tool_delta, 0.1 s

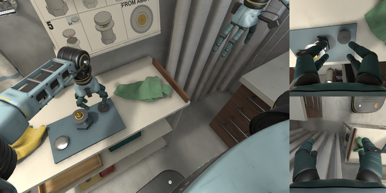R 318 344 473, 0 100 0, -82 0 -58, 112, tips 19 -66 131, 19 66 131, -19 66 131, -19 -66 131. L -207 527 343, 0 100 -1, 92 1 40, 50, tips 19 33 131, 19 -33 131, -19 -32 131, -19 33 131. Base. Camera 630, 0 82 57, 100 0 0

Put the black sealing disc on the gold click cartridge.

R500500500500500500500 L510521535499501470499t500501500i500500500m500500500r500500500 B500500500
